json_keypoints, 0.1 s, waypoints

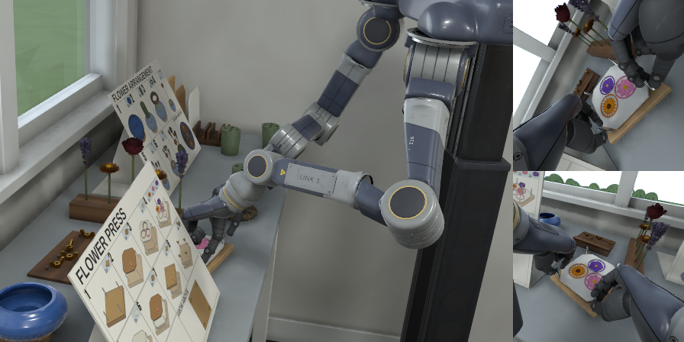R 437 88 56, 8 46 -88, 99 -16 0, 3, tips 15 38 124, 24 55 125, 7 56 125, -10 40 66, -22 39 60. L 497 201 54, 13 22 -97, -86 51 0, 4, tips 15 -33 124, 16 -60 126, 6 -44 74, -10 -41 66, -21 -39 60. Base. Camera 534 1426 730, -10 -92 -37, -99 8 9
{"right": {"points": [427.6, 32.8, 162.0, 425.4, 90.3, 56.1, 447.9, 86.6, 56.0], "thumb": [15.2, 37.9, 124.3], "index": [23.6, 55.3, 125.5], "middle": [6.7, 56.1, 125.5], "ring": [-10.1, 40.3, 66.2], "little": [-21.7, 38.8, 60.0]}, "left": {"points": [481.7, 174.4, 169.6, 486.9, 207.0, 53.7, 507.2, 195.0, 53.6], "thumb": [15.1, -33.3, 124.2], "index": [15.8, -59.7, 125.7], "middle": [6.2, -44.0, 74.5], "ring": [-10.1, -40.7, 66.3], "little": [-21.0, -39.3, 59.8]}, "base": [0.0, 0.0, 0.000]}

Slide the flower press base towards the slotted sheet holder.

{"right": {"points": [426.8, 32.1, 162.3, 425.7, 89.5, 56.4, 446.7, 85.9, 56.4], "thumb": [15.3, 38.1, 124.3], "index": [23.1, 52.3, 124.5], "middle": [6.7, 56.4, 125.6], "ring": [-9.5, 40.5, 65.7], "little": [-20.5, 38.8, 60.0]}, "left": {"points": [481.8, 174.1, 170.7, 487.3, 206.8, 54.8, 507.3, 194.9, 54.7], "thumb": [15.2, -33.7, 124.2], "index": [15.7, -60.0, 125.8], "middle": [6.1, -43.7, 74.0], "ring": [-10.2, -40.9, 66.3], "little": [-21.4, -38.4, 59.3]}, "base": [0.2, -0.5, 0.000]}
